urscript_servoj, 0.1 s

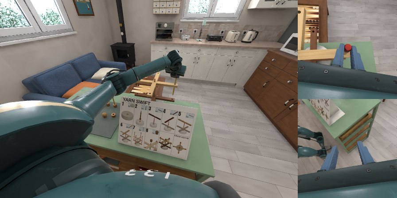R joints 65 64 -44 64 -62 99 -76, 500 -405 346, 12 73 -68, 99 -16 0, 48. L joints 76 30 -63 71 -137 71 42, 712 234 312, 68 8 -73, 11 -99 0, 16. Torso joints 435. Base. Head 34 40. Camera 100 47 622, 64 43 -64, 56 -83 0
servoj([1.1411, 1.1241, -0.7721, 1.1257, -1.0813, 1.7278, -1.3332]) # right
rq_move(145) # right
servoj([1.3195, 0.5313, -1.1031, 1.2311, -2.3933, 1.2360, 0.7394]) # left
rq_move(217) # left
set_torso([0.435])
set_base([0.000, 0.000, 0.0000])
set_head([0.5901, 0.6988])

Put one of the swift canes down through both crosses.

servoj([1.2726, 0.5327, -1.1168, 1.2272, -2.4216, 1.1864, 0.7599]) # left
rq_move(254) # left
set_base([0.000, 0.000, -0.0002])
set_head([0.5887, 0.6987])
